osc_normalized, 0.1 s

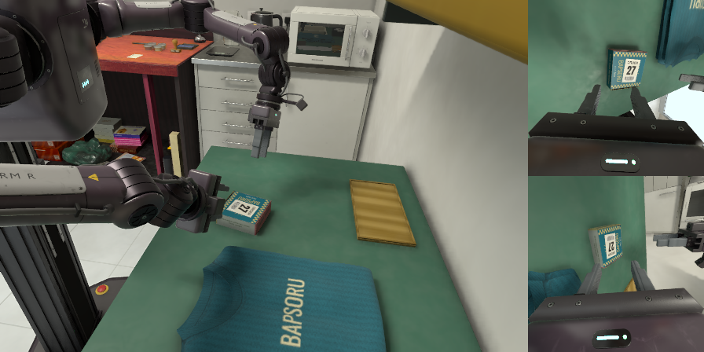R 400 -170 138, 40 72 -57, 28 50 82, 50. L 510 22 150, -20 -37 -91, -44 -79 42, 50. Base. Camera 403 -744 568, 13 83 -53, 99 -13 4

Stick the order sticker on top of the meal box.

done
